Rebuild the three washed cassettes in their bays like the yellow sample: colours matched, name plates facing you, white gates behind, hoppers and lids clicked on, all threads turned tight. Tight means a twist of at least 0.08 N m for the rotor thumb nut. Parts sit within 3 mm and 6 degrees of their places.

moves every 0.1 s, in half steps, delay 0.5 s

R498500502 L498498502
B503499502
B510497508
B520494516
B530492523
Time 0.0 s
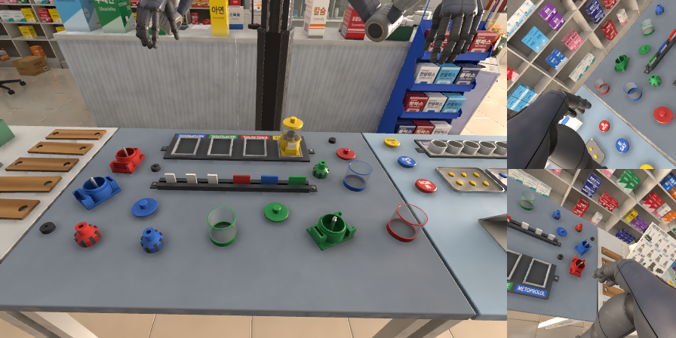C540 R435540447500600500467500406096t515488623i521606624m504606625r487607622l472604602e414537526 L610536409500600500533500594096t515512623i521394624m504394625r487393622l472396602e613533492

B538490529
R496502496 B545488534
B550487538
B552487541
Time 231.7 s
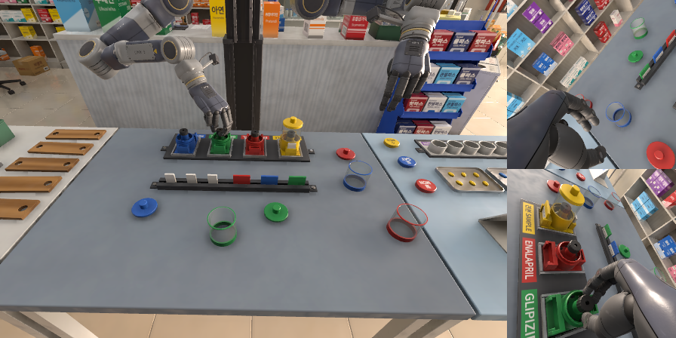C540 R475592407500600500578500438020t510530624i524568626m506563624r490543556l478542551e380554446 L584561390500600500535500594029t515475625i523431626m506431625r490460566l479461560e617520487

R498498502r500500502l500500502
Rr500500502l500500502
Rr500500502
Rr500500502
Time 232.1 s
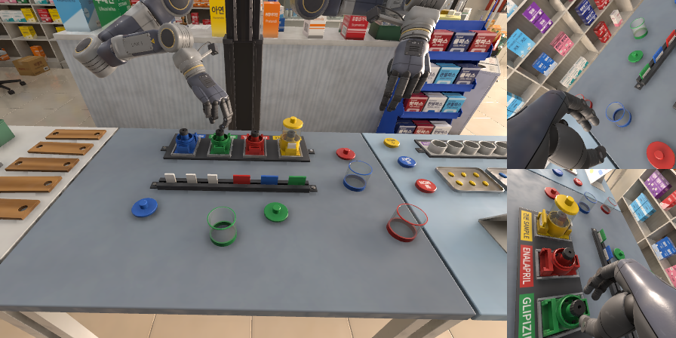C540 R475584407500600500578500438029t514525624i524570626m506569625r490541561l479540556e380552443 L584561390500600500535500594029t515475625i523431626m506431625r490460566l479461560e617520487

hold
R498500500r500499501
Rr500499501
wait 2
Rt501499500i500501500
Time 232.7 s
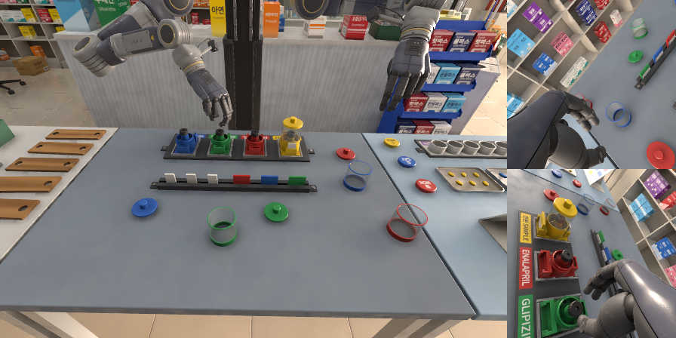C540 R475584407500600500578500438030t515525624i524570626m506569625r490541565l478539559e380552443 L584561390500600500535500594029t515475625i523431626m506431625r490460566l479461560e617520487

Rt500492502i498509502m499491495
Rt500480502i496522502m499479480
Rt500470500i496530499m499477463
Rt500472497i494526496m499486462
Ri497515496m500494474
Rt500492498i496506498m501499487
Rm501499494
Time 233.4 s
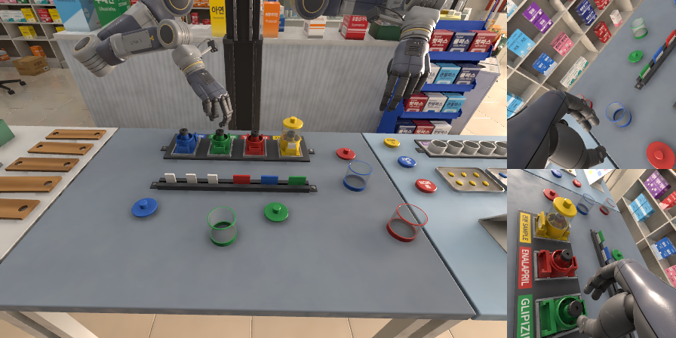C540 R475584407500600500578500438034t515520625i523575627m506564622r490540566l478539559e380552443 L584561390500600500535500594029t515475625i523431626m506431625r490460566l479461560e617520487

Rm501500496
hold
R500500494500496500500t500507501i499493502
R498502476500488500500t500511501i499488502
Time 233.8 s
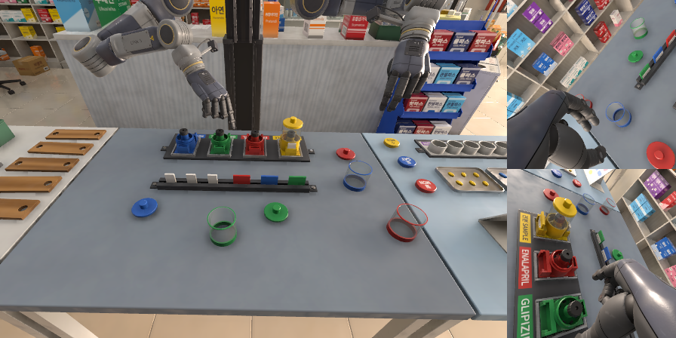C540 R475584407500600500578500438069t515490624i517605624m505544580r490540566l478539559e380552443 L584561390500600500535500594029t515475625i523431626m506431625r490460566l479461560e617520487

R498506456500480500500t500513501i500487501
R498506438500472500500t500512500i500488500
R498508426500466500500t500512500i500490500e510470460
R496508420498464500500t500512500i500488500e516474456
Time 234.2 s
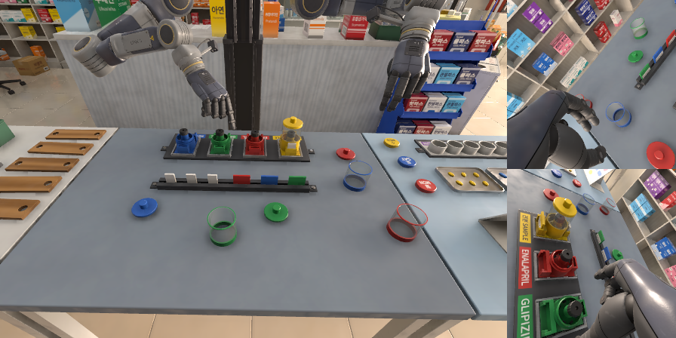C540 R475584407500600500578500438071t515488623i515606624m506544575r490540566l478539559e380551443 L584561390500600500535500594029t515475625i523431626m506431625r490460566l479461560e617520487

R496510420498462498500t500513500i500488500e526486456
R498512422500462498500t500511500i500489500
R498514422498464500500t500509500i500495500
R496518424498464500500t500501500i500495500
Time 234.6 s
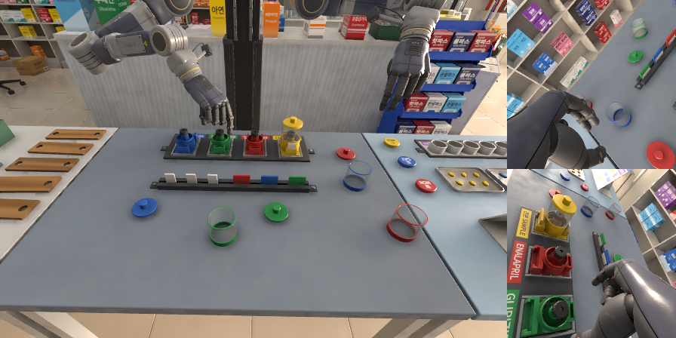C540 R475586395499600501588501453047t515504624i515589625m506544574r490540566l478539559e382546436 L584561390500600500535500594029t515475625i523431626m506431625r490460566l479461560e617520487

R496524436500470500500t500502500
R498530460498482500500i500495499
R498526484498492500500t501511498i501488498m500500498r500501498l501500499
R496512496t500503499i500496499m500500499r500501500l501500500
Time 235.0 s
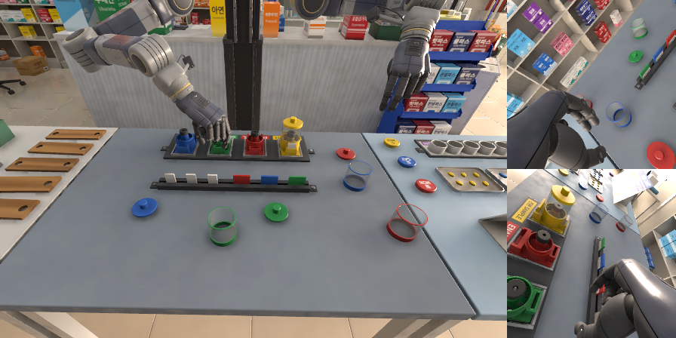C540 R474588377500600501598500480026t515519624i515575626m506544574r490540566l478539559e389544425 L584561390500600500535500594029t515475625i523431626m506431625r490460566l479461560e617520487

Rt500499500i500503501m500500501r500500501
hold
Rm500500501
R500504502500498500500e500496498
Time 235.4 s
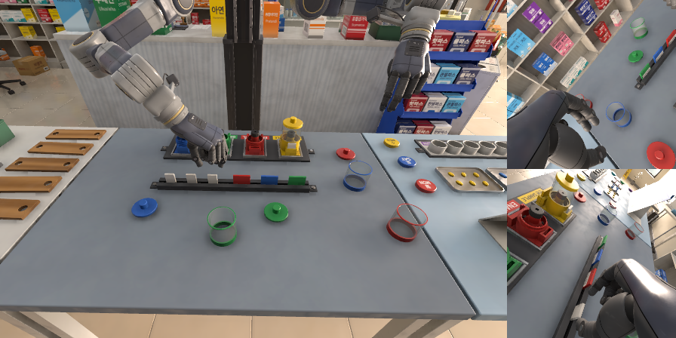C540 R474594365500600501600500498021t515521624i515570625m506544574r490540566l478539559e397545419 L584561390500600500535500594029t515475625i523431626m506431625r490460566l479461560e617520488

R502514502e504500498
R502522500498498500500e506506500
R500524502
R500522502t500501500i500499500
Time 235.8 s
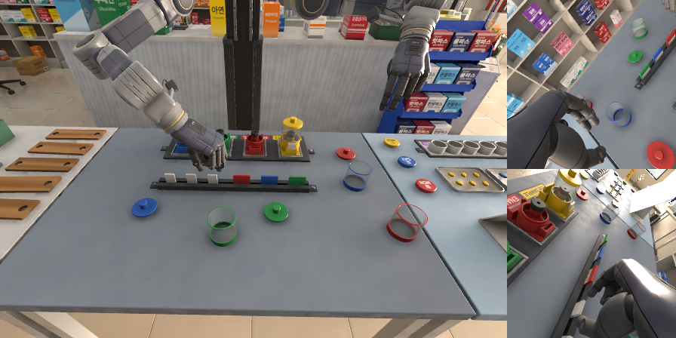C540 R474595365500600500600500499019t515523624i515571626m506543575r490540566l479539559e398545420 L584561390500600500535500594029t515475625i523431626m506431625r490460566l479461560e617520488

R500516502
R498508502
hold
hold
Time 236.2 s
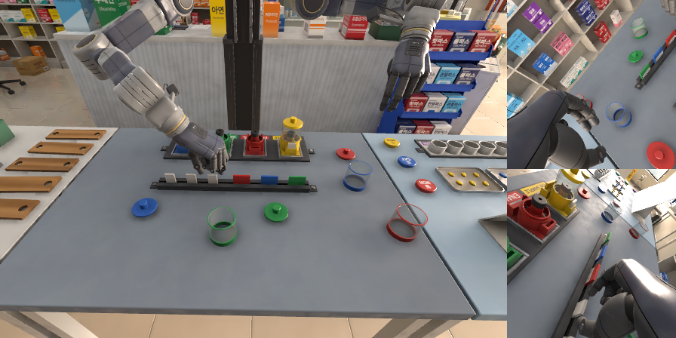C540 R475598364500600500600500500020t515522624i515571626m506543575r490540566l479539559e398546419 L584561390500600500535500594029t515475625i523431626m506431625r490460566l479461560e617520488

Rt500503500i500496500
Rt500504500i500494500
Rt500504500i500494500
Rt500504500i500495499
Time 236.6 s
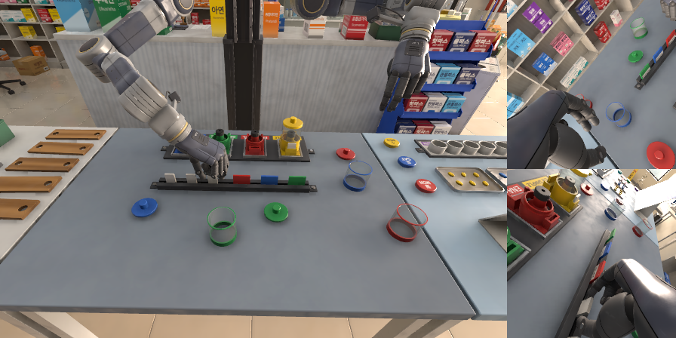C540 R475602364500600500600500500019t515523624i515570626m506543575r490540566l479539559e399548420 L584561390500600500535500594029t515475625i523431626m506431625r490460566l479461560e617520488

Rt500504500
Rt500501500
Rt500504499i500494499m500500499r500500499
Rt500508498i501489498m500500497r500500497l500500497
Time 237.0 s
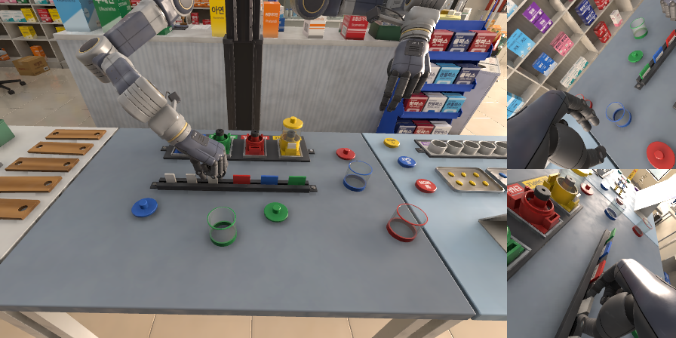C540 R475602364500600500600500500013t515527624i516565626m506543574r490540566l479539559e399548420 L584561390500600500535500594029t515475625i523431626m506431625r490460566l479461560e617520488

Rt501511497i502488497
Rm500500497r500500497
Rt501513497i502488497m500500497r500500497l500500498
Rm500500497r500500497l501500498
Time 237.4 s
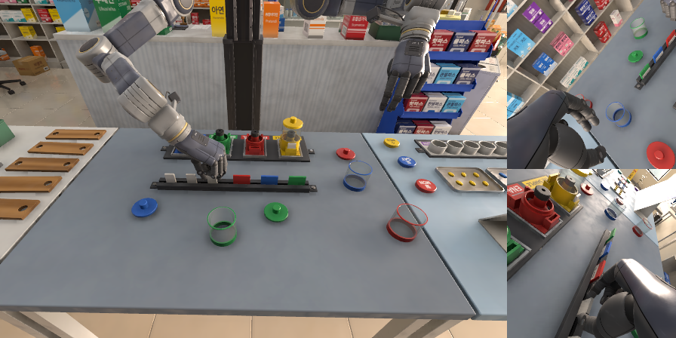C540 R475602365500600500600500500011t515527624i515564625m506543574r490540566l479539559e399548420 L584561390500600500535500594029t515475625i523431626m506431625r490460566l479461560e617520488

Rm500500497r500500497l501501498
R500496502t501510497i501489496m500500497r500500497l500501498
R500480504t501508498i501491497m500500497l500500498
R498460512t501506499i501493498m500500497r500501498l500500498
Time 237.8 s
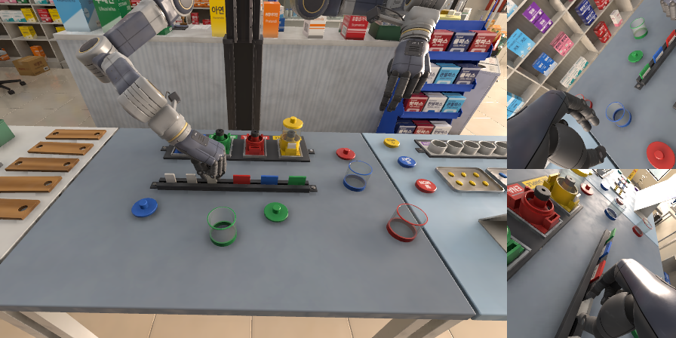C540 R475602365500600500600500500010t515528624i516562626m507544570r490540562l479540556e399548420 L584561390500600500535500594029t515475625i523431626m506431625r490460566l479461560e617520488

R498452542500502500500t501509498i501492498m500501498l500501499
R500456576t501513497i501489497m500501498l500501499e458492528
R500464596i502489497m500501498r499501499l500501499e454496538
R500472602502502500500t501512497i502488497e456500542
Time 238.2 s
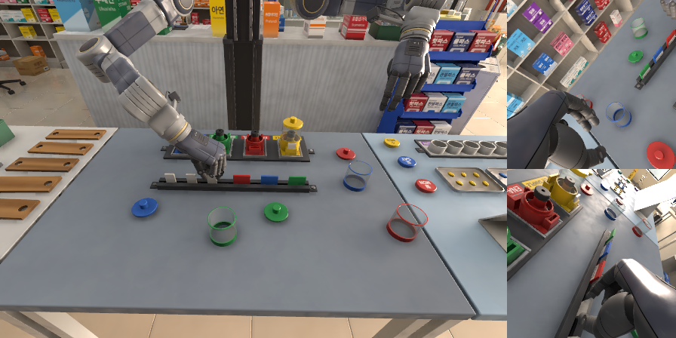C540 R475600365500600500600500500010t515528624i515562626m507544567r490540559l479540553e399547420 L584561390500600500535500594029t515475625i523431626m506431625r490460566l479461560e617520488

R502484602t501510498i502489497r500501499e462506542
R502494594t501509498i501490497r500501499e470510540
R500510564t501507499i501492498e482512532
R500526530t501506498i501494498m500500501r500501501l500500501e494516520
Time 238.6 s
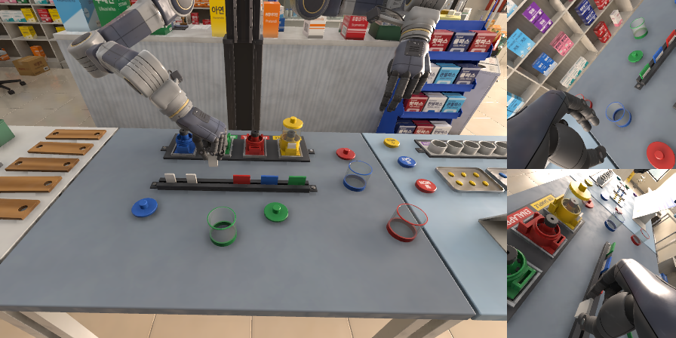C540 R475590379500600499600500499010t515528624i515562626m507545564r490541558l478541552e390545426 L584561390499600500535500594029t515475625i523431626m506431625r490460566l479461560e617520488

R500522510t500505499i500495499m500499503r500500502l500499502e500512508
Rt500504499i500496499m500499504r500499503l501499503
R498500502t501507498i501494498m500499504r500499503
Ri501492498m500500501r500500501
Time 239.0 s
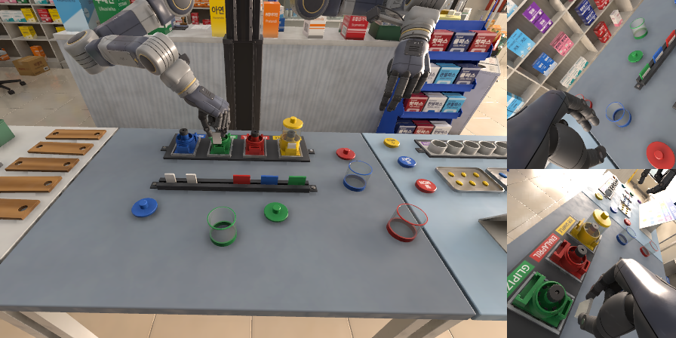C540 R475589398500600500600500498011t515528625i515562626m507545563r490542556l478541551e383547434 L584561390500600500535500594029t515475625i523431626m506431625r490460566l479461560e617520487

Rt500508498
Rt501511498i502489497m500501498r500501498l500500499
R500500500t501513497i502487496m500501498l500500498
R502500498m500501497r500501497
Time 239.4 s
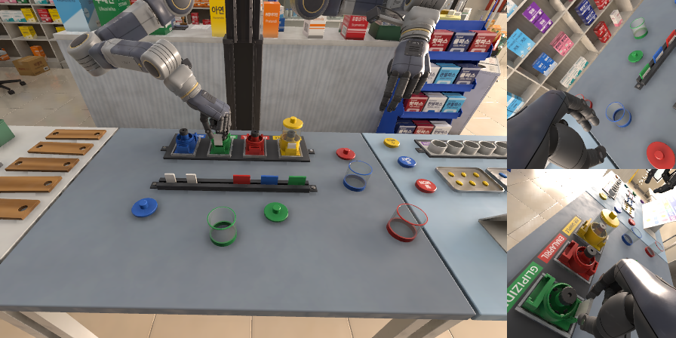C540 R475592399500600500600500498011t515527624i515563626m507544567r490541560l479540554e383548435 L584561390500600500535500594029t515475625i523431626m506431625r490460566l479461560e617520487

Rt501511497i502489496l500501498
R500500500t501509498i502490497
R500504502l500501499
R500508502t501512497i501488497
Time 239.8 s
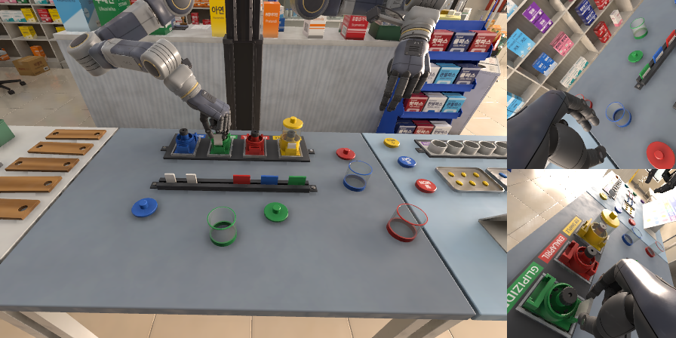C540 R475592399500600501600500498010t515528624i516562626m507545566r490542559l479541553e383548435 L584561390500600500535500594029t515475625i523431626m506431625r490460566l479461560e617520487

R498510502t501513497r499500499
R498508502m500500499
R498504502t501510498i502489497
R498502502t500507498i501491497
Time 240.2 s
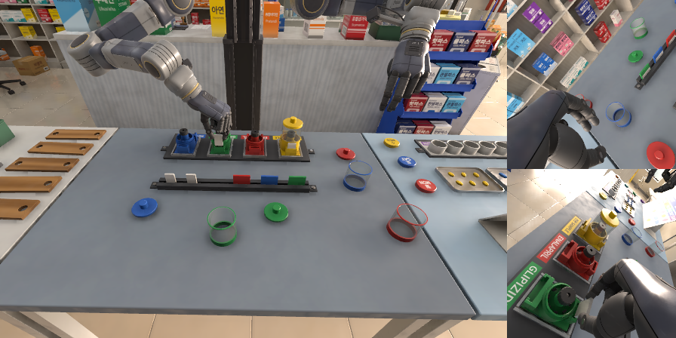C540 R476593399500600501600500498011t515528624i516562626m507545564r490543557l478542552e384549435 L584561390500600500535500594029t515475625i523431626m506431625r490460566l479461560e617520487

Rt500506499i501493498m500500501r500500501
Rt500505499i501494498m499499503r500499502l501499502
Rm499499504r500499503
R500500502l501499502
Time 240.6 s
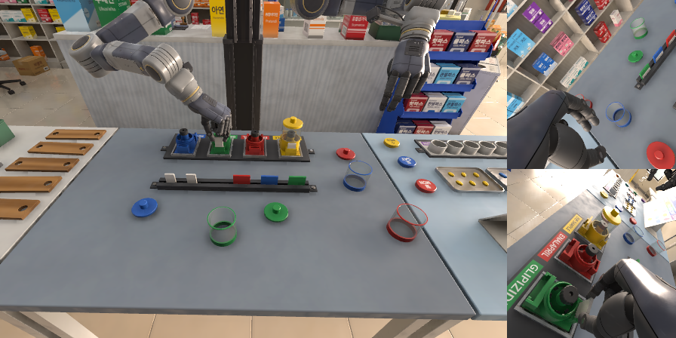C540 R476595399500600501600500498010t515529624i515563626m507545563r490543556l478542551e384550435 L584561390500600500535500594029t515475625i523431626m506431625r490460566l479461560e617520487

R500506502t501509498i501492498
R498512502t501512497i501489497m500500499r500500499
R498514502m500501498r500501498l500501498
R500512502
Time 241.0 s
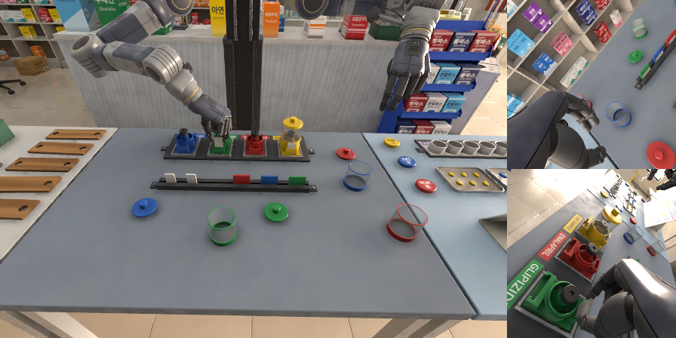C540 R476595399500600501600500498011t515527625i515562626m506544565r490542558l478541553e384550436 L584561390500600500535500594029t515475625i523431626m506431625r490460566l479461560e617520487

R500510502t501510497i502489497m500501498r500501498
R498508502
Rt501509498i502490498l500500499
R498502500t500511498i501490497
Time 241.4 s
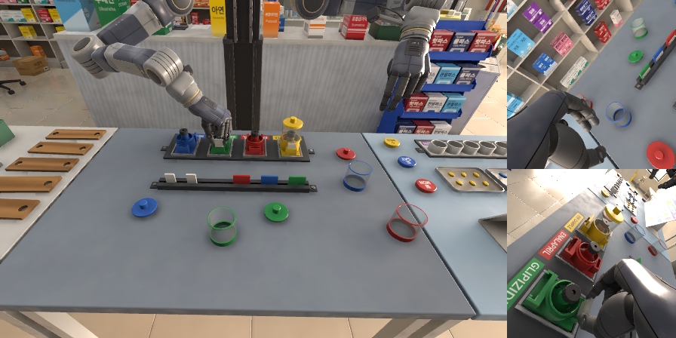C540 R476597399500600500600500498010t515528624i515562626m506544565r490542558l479541553e384551436 L584561390500600500535500594029t515475625i523431626m506431625r490460566l479461560e617520487

Rt501512497i501489496
Rt501510498i501491497
Rt501508498i501493498
Rt501511497i502491497l501500501
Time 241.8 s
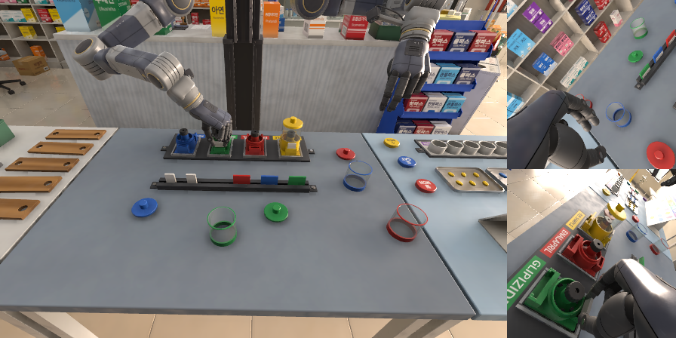C540 R476599399500600501600500498011t515528624i516562626m506545563r490543556l478541551e385552437 L584561390500600500535500594029t515475625i523431626m506431625r490460566l479461560e617520487

Rt501506499i501494499
R498500502t500501500i500499500l500500499
Rt500498500i500501500l500500499
Rt500497500i500502500
Rt500496500i500504500
Rt500496500i499507500m500500502r500499502l500499501
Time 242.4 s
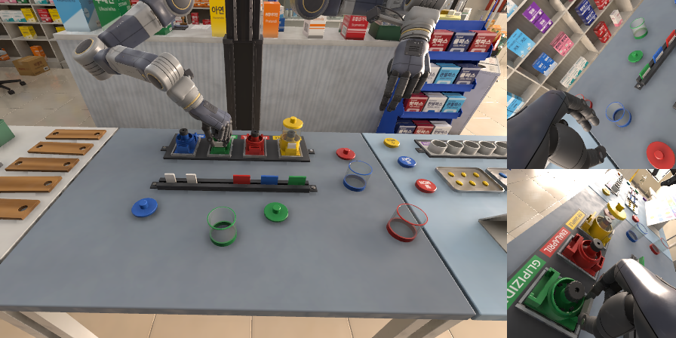C540 R476599398500600500600500498012t515527625i516563626m506545563r490543556l478541551e385552437 L584561390500600500535500594029t515475625i523431626m506431625r490460566l479461560e617520487

Rt500499500i499507500m500498504l501498505
Ri499504500m500497505r500498506l501499504
R500498502i500501500m500499506r500499504
Ri500499500l500500504
Rm500501504r500500502
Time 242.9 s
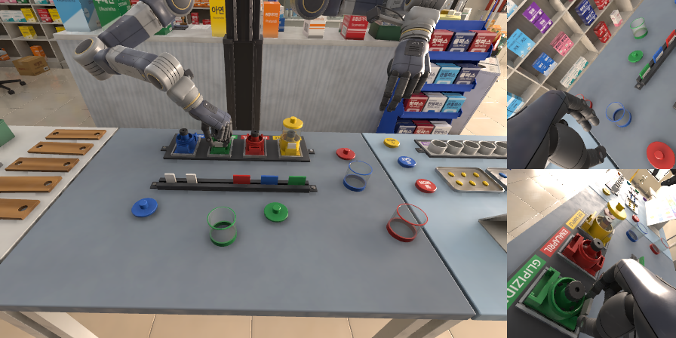C540 R476599398500600501600500498019t515523625i515568626m506545564r490542557l478541551e385552437 L584561390500600500535500594029t515475625i523431626m506431625r490460566l479461560e617520487

R498498502r500500502l501499504
R498488502t500499500i500501500m500500502r500500502l501500502
R498466500m500500502r500500502
R490456480r500500502e496474482
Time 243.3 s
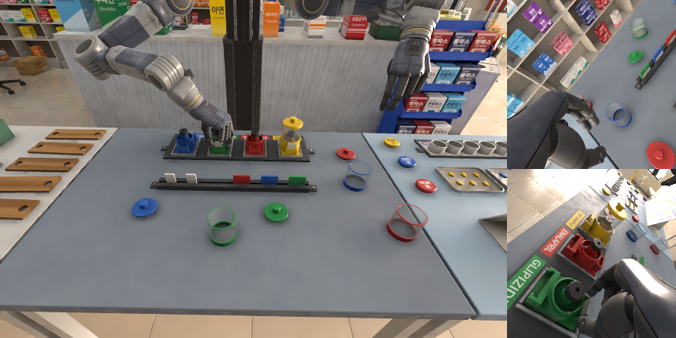C540 R476599399500600501600500498018t515523625i515571626m506543570r490541562l478540556e385552437 L584561390500600500535500594029t515475625i523431626m506431625r490460566l479461560e617520487

R474462446e500474478
R460476418e506476474
R456488408e512480472
R456496406e518486470
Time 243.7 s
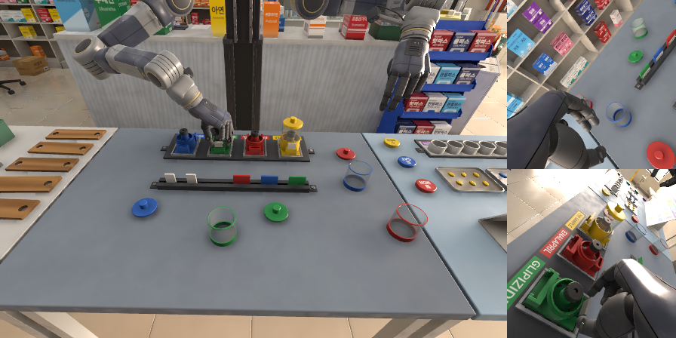C540 R476596398500600500600500498019t515523625i515571626m506543573r490541564l479539559e384551436 L584561390500600500535500594029t515475625i523431626m506431625r490460566l479461560e617520487

R456504408e524488468
R464514426e524494472
R478526456e518502484
R488526480498500500500
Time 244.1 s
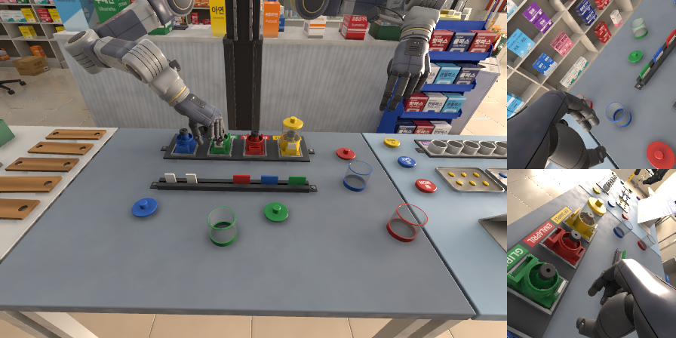C540 R468590382500600501600500498020t515523625i515572626m506543574r490541566l479539559e385545430 L584561390500600500535500594029t515475625i523431626m506431625r490460566l479461560e617520487

hold
R498502502
hold
hold
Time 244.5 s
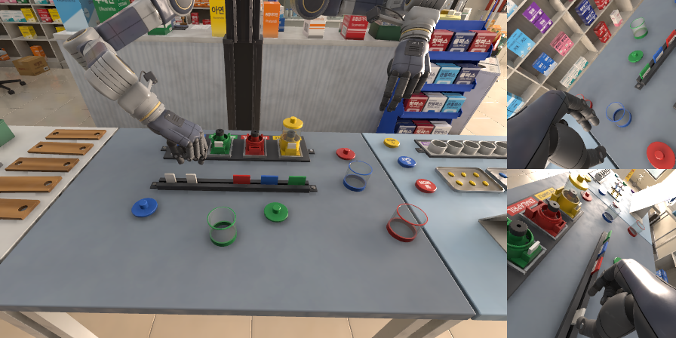C540 R461593366500600501600500498020t515523625i515572626m506543574r490541566l479539559e390544425 L584561390500600500535500594029t515475625i523431626m506431625r490460566l479461560e617520488

R500510500
R502520500
R502524502500498500500
R500524502t500501500i500499500
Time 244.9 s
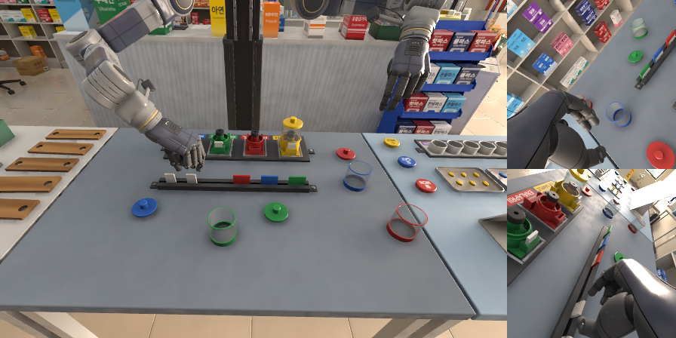C540 R460595365500600500600500499020t515523625i515572626m506543574r490541566l479539559e391545425 L584561390500600500535500594029t515475625i523431626m506431625r490460566l479461560e617520488

R498518502
R498510502
hold
hold
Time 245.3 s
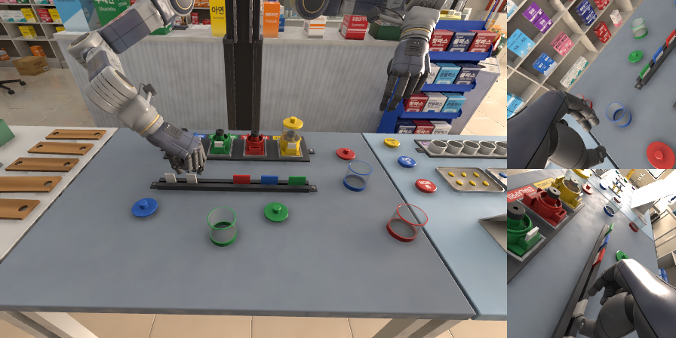C540 R461599365500600500600500499020t515523625i515572626m506543574r490541566l479539559e392546425 L584561390500600500535500594029t515475625i523431626m506431625r490460566l479461560e617520488

Rt500505500i500494500
Rt500506500i500493500
Ri500493500
Rt500501499i500496499
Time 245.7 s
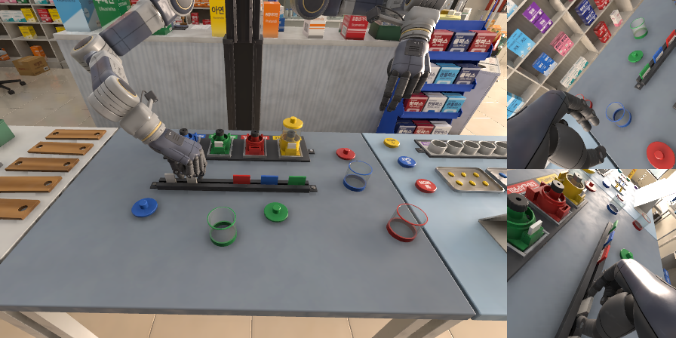C540 R461602365500600500600500499019t515523625i515571626m506543574r490541566l479539559e392548425 L584561390500600500535500594029t515475625i523431626m506431625r490460566l479461560e617520488

Rt500506499i501493498m500500499r500500499l500500499
Rt501510497i502489497m500500497r500500497l500500497
Rt501513497i501489497
Rm500500497r500500497
Ri501489497m500500497r500500497l501501498
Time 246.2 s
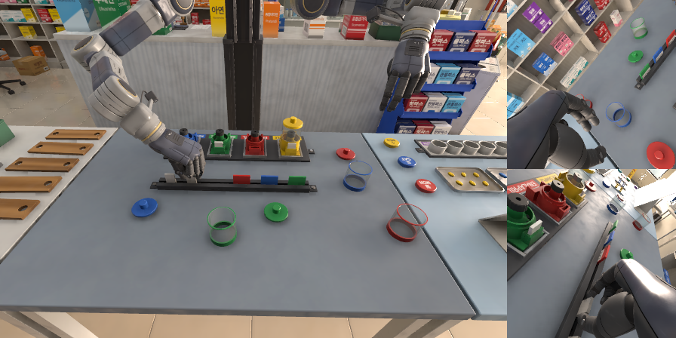C540 R461601365500600500600500499011t515528625i515565626m506543574r490541566l479539559e392548425 L584561390500600500535500594029t515475625i523431626m506431625r490460566l479461560e617520488

Rm500500497l501501498
Rm500500497r500500497l501501498
R498496502m500500497l500500498
R498478506m500500497r500501497l500500498
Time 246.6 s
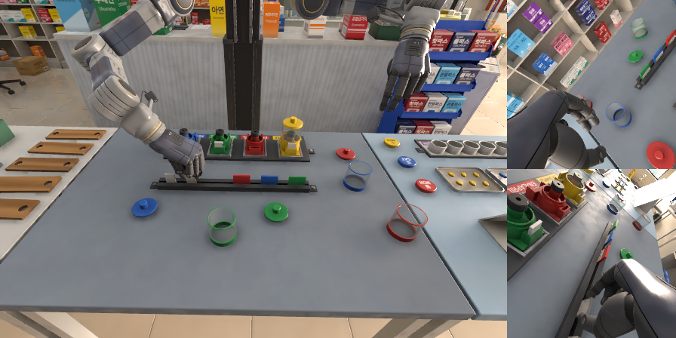C540 R461601365500600500600500499009t515529624i515563625m506543571r490541563l479539557e392548425 L584561390500600500535500594029t515475625i523431626m506431625r490460566l479461560e617520488

R494458516
R480452548m500500497r500501498l500501498e460484528
R466456578e444490554
R462466594e444500570
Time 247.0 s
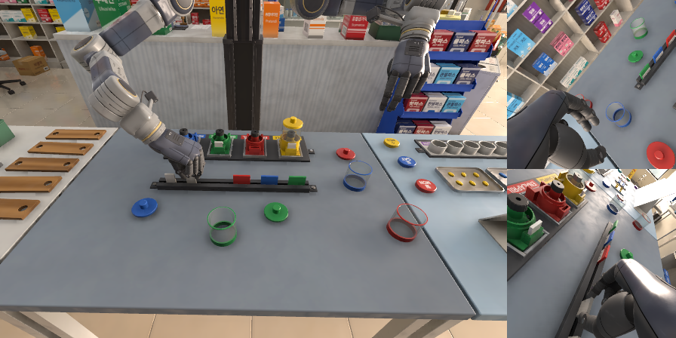C540 R461601365500600500600500499009t515529624i515563625m507543568r490541560l479541554e392548425 L584561390500600500535500594029t515475625i523431626m506431625r490460566l479461560e617520488

R460474600m500502499r499501499l500501499e448506580
R460484600e456508584
R464494592e466510584
R478514562e482514560
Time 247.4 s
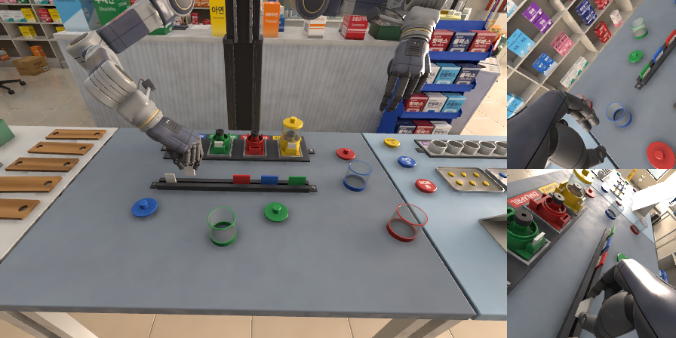C540 R458593372500600500600500499009t515529624i515563625m507543564r490542557l479541552e384545432 L584561390499600500535500594029t515475625i523431626m506431625r490460566l479461560e617520488

R490528530502500500500
R496522510
hold
hold
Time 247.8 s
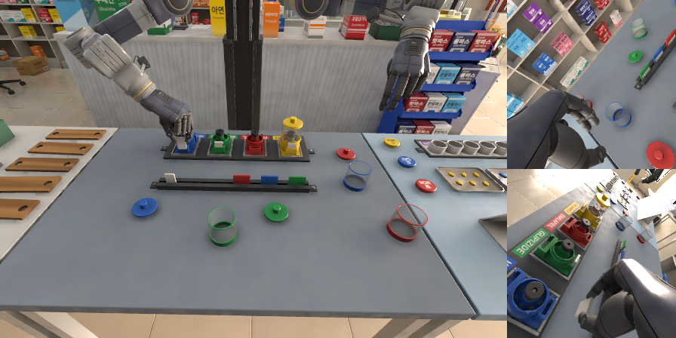C540 R449588393500600499600500499010t515529624i515563625m507545563r490542556l478542551e374547451 L583561390500600500535500594029t515475625i523431626m506431625r490460566l479461560e617520488

hold
hold
hold
R502498500500502500500
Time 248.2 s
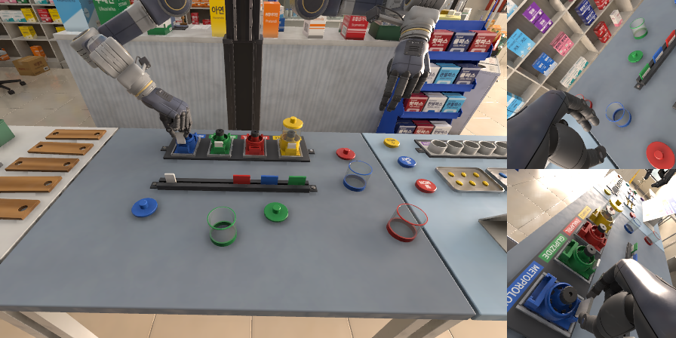C540 R447592399500600500600500499010t515529624i515563625m507545562r490542556l478542551e373549455 L583561390500600500535500594029t515475625i523431626m506431625r490460566l479461560e617520487

R504498498
R502500500500502500500
R500504502
R500506502
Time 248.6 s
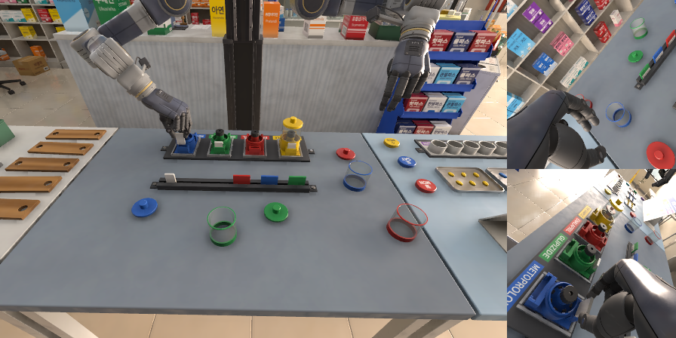C540 R447592399500600500600500499010t515529624i515563625m507545562r490542556l478542551e373549455 L583561390500600500535500594029t515475625i523431626m506431625r490460566l479461560e617520487

R500508502
R500508502
R498506502
R498504502
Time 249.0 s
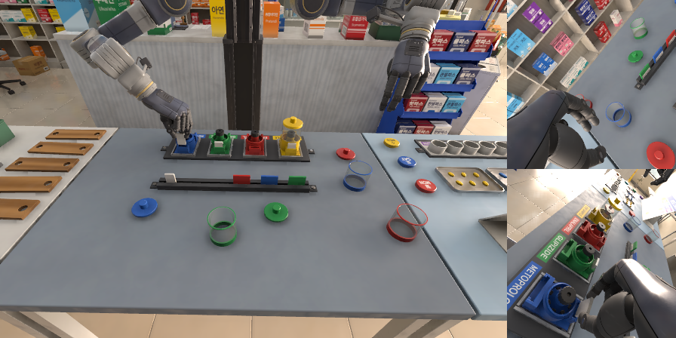C540 R448593399500600501600500498010t515529624i515563625m507545562r490542556l478542551e374549455 L584561390500600500535500594029t515475625i523431626m506431625r490460566l479461560e617520487

hold
hold
hold
R500504502
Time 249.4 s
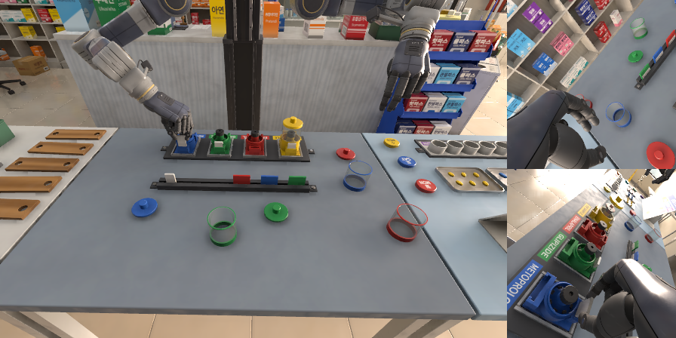C540 R448594399500600501600500498010t515529624i515563625m507545562r490542556l478542551e374550455 L583561390500600500535500594029t515475625i523431626m506431625r490460566l479461560e617520487

R500510502
R498514502
R498514502
R500512502
R500508502
